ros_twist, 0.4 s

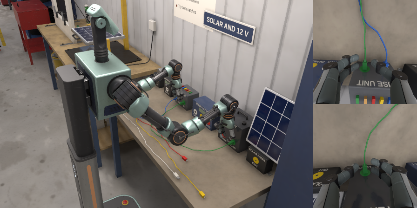R 605 -317 966, 9 3 -100, 0 100 3, 27, tips 0 -23 145, 12 22 146, -12 22 147. L 605 183 967, 6 -3 -100, 2 100 -3, 28, tips 0 23 146, 12 -22 146, -12 -22 147. Base. Camera -344 -1248 1964, 41 75 -52, 87 -49 -1

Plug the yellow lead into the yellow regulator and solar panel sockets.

right_twist: {linear: {x: -0.004, y: 0.001, z: -0.001}, angular: {x: -0.01, y: 0.01, z: 0.01}}
right_gripper: {position: 0.027}
right_thumb: {thumb_x: 0.000, thumb_y: 0.000, thumb_z: 0.000}
right_index: {index_x: 0.000, index_y: 0.000, index_z: 0.000}
right_middle: {middle_x: 0.000, middle_y: 0.000, middle_z: 0.000}
left_twist: {linear: {x: -0.004, y: 0.001, z: 0.002}, angular: {x: 0.01, y: 0.00, z: 0.01}}
left_gripper: {position: 0.028}
left_thumb: {thumb_x: 0.000, thumb_y: 0.000, thumb_z: 0.000}
left_index: {index_x: 0.000, index_y: 0.000, index_z: 0.000}
left_middle: {middle_x: 0.000, middle_y: 0.000, middle_z: 0.000}
cmd_vel: {linear: {x: 0.000, y: 0.000}, angular: {z: 0.000}}
